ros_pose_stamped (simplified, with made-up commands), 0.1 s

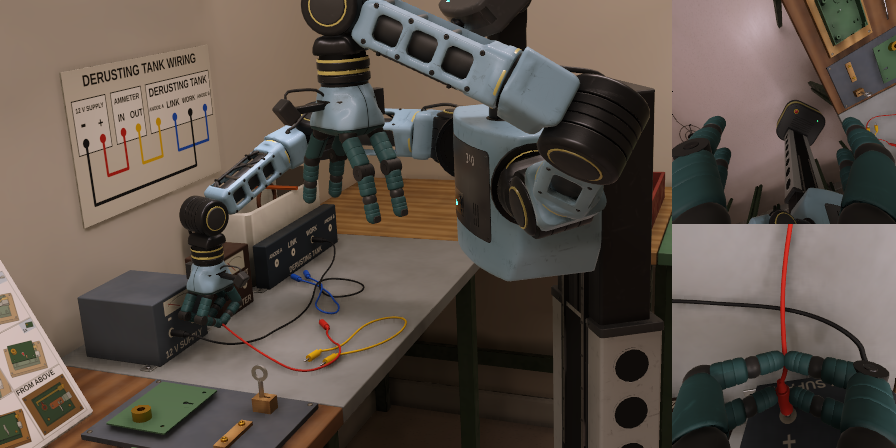R 556 -226 36, 3 -2 -100, 68 73 0, 0, tips 19 -7 109, 19 7 108, -19 11 108, -19 -13 108. L 362 360 408, 0 0 -100, 43 -90 0, 112, tips 19 66 131, 19 -66 131, -19 -66 131, -19 66 131. Base. Camera 506 1359 664, -12 -96 -27, -99 14 -7
right_pose: {position: {x: 0.5555, y: -0.2264, z: 0.0364}, orientation: {x: 0.365, y: 0.931, z: -0.006, w: 0.017}}
right_gripper: {position: 0.0000}
right_thumb: {thumb_x: 0.0186, thumb_y: -0.0066, thumb_z: 0.1086}
right_index: {index_x: 0.0186, index_y: 0.0072, index_z: 0.1078}
right_middle: {middle_x: -0.0186, middle_y: 0.0111, middle_z: 0.1079}
right_ring: {ring_x: -0.0186, ring_y: -0.0126, ring_z: 0.1082}
left_pose: {position: {x: 0.3617, y: 0.3602, z: 0.4080}, orientation: {x: -0.976, y: -0.219, z: 0.000, w: 0.001}}
left_gripper: {position: 0.1117}
left_thumb: {thumb_x: 0.0186, thumb_y: 0.0661, thumb_z: 0.1310}
left_index: {index_x: 0.0186, index_y: -0.0661, index_z: 0.1310}
left_middle: {middle_x: -0.0186, middle_y: -0.0661, middle_z: 0.1310}
left_ring: {ring_x: -0.0186, ring_y: 0.0661, ring_z: 0.1310}
base: {forward: 0.0000, left: 0.0000, turn_left: 0.000}

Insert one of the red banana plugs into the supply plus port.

right_pose: {position: {x: 0.5590, y: -0.2299, z: 0.0346}, orientation: {x: 0.334, y: 0.942, z: -0.004, w: 0.018}}
right_thumb: {thumb_x: 0.0186, thumb_y: -0.0021, thumb_z: 0.1050}
right_index: {index_x: 0.0186, index_y: 0.0008, index_z: 0.1036}
right_middle: {middle_x: -0.0186, middle_y: 0.0049, middle_z: 0.1037}
right_ring: {ring_x: -0.0186, ring_y: -0.0049, ring_z: 0.1033}
left_pose: {position: {x: 0.3617, y: 0.3603, z: 0.4079}, orientation: {x: -0.976, y: -0.219, z: 0.001, w: 0.002}}
